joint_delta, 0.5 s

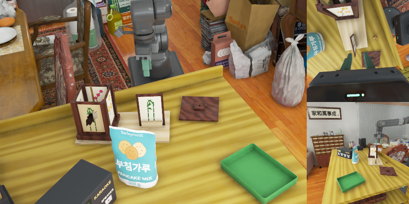R joints 3 20 74 1 86 -76, 501 -79 1122, 0 0 -100, -96 29 0, 35. Torso joints 414. Camera 1730 -189 1906, -80 8 -60, 15 99 -8

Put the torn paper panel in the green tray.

R637580393498527358500
